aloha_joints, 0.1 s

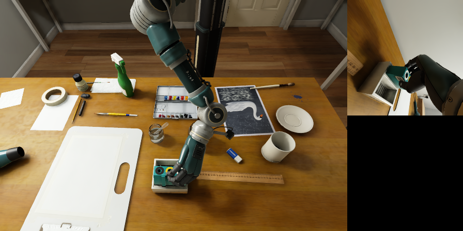R joints 78 63 -120 80 24 -62 76, 518 -563 102, -21 -58 -79, 88 -46 10, 26, tips 14 26 124, 20 67 126, 4 66 125, -13 65 122, -28 63 109. Torso joints 764. Base. Camera 697 -656 685, -53 27 -80, 48 87 -3
[1.357, 1.100, -2.101, 1.388, 0.425, -1.084, 1.324, 0.27, 0.014, 0.026, 0.124, 0.020, 0.067, 0.126, 0.004, 0.066, 0.125, -0.013, 0.065, 0.122, -0.028, 0.063, 0.109, 0.764, 0.000, 0.000, 0.000]

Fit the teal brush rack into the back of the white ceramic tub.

[1.363, 1.080, -2.095, 1.332, 0.527, -1.042, 1.223, 0.11, 0.014, 0.061, 0.110, 0.020, 0.046, 0.118, 0.004, 0.057, 0.121, -0.012, 0.057, 0.119, -0.028, 0.063, 0.109, 0.764, 0.000, 0.000, 0.000]
